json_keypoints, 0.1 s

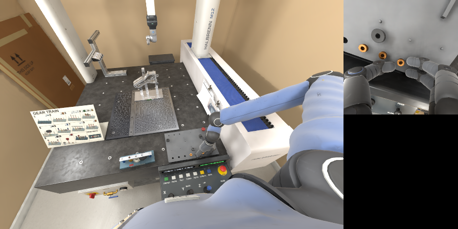R 418 -357 10, 0 1 -100, 20 -98 -1, 24, tips 0 -24 158, 15 22 161, -15 23 160. Base. Camera 131 -31 873, 63 -18 -75, -28 -96 0
{"arm": {"points": [417.7, -358.4, 129.5, 413.6, -336.0, 9.7, 422.3, -378.9, 9.4], "thumb": [0.0, -23.6, 158.4], "index": [15.2, 22.5, 160.6], "middle": [-15.2, 22.7, 160.3]}, "base": [0.0, 0.0, 0.000]}

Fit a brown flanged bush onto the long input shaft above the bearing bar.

{"arm": {"points": [417.2, -358.4, 129.8, 413.8, -338.7, 9.9, 421.4, -376.0, 9.6], "thumb": [0.0, -19.6, 158.4], "index": [15.2, 17.5, 159.6], "middle": [-15.2, 18.7, 160.3]}}
